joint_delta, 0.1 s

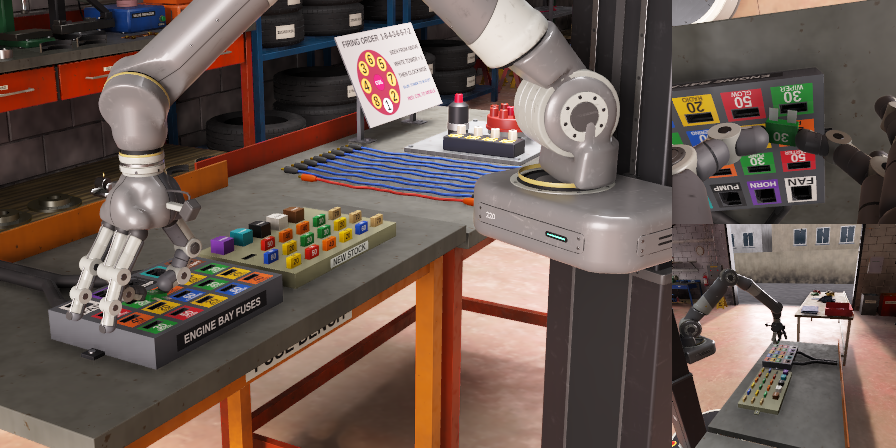R joints 24 39 -3 93 -12 56 -55, 591 -260 59, 0 0 -100, 98 22 0, 23, tips 0 -26 158, 30 95 176, 0 20 160, -30 104 172. Torso joints 774. Base. Camera 1146 989 563, -55 -78 -29, -82 58 -2

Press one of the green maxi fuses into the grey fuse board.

R530493484509513502510485t500504499i500500500m500495498r500497502 B500500500
